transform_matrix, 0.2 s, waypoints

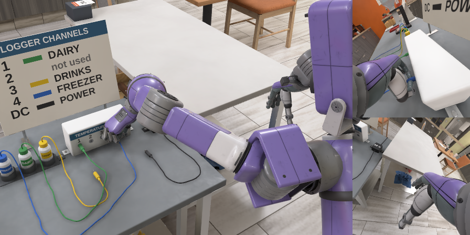R 375 18 191, -12 0 -99, 99 0 -12, 96, tips 15 -12 123, 21 106 124, 4 106 125, -13 107 122. L 584 499 28, 13 5 -99, 37 -93 0, 0, tips 16 -36 105, 19 -56 107, 6 -45 63, -10 -42 56. Base. Camera -419 594 844, 77 -24 -59, -29 -96 1
right matrix: 0.001 0.993 -0.120 0.375 1.000 0.000 0.003 0.018 0.003 -0.120 -0.993 0.191; gripper: 0.096; thumb: 0.015 -0.012 0.123; index: 0.021 0.106 0.124; middle: 0.004 0.106 0.125; ring: -0.013 0.107 0.122
left matrix: 0.919 0.373 0.129 0.584 0.370 -0.928 0.050 0.499 0.138 0.002 -0.990 0.028; gripper: 0.000; thumb: 0.016 -0.036 0.105; index: 0.019 -0.056 0.107; middle: 0.006 -0.045 0.063; ring: -0.010 -0.042 0.056
base: 0.000 0.000 0.000

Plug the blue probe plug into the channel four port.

right matrix: 0.001 0.993 -0.121 0.375 1.000 0.000 0.003 0.018 0.003 -0.121 -0.993 0.190
left matrix: 0.920 0.370 0.130 0.592 0.367 -0.929 0.049 0.499 0.139 0.002 -0.990 0.028; thumb: 0.020 -0.056 0.092; index: 0.023 -0.036 0.093
base: 0.000 0.000 -0.001
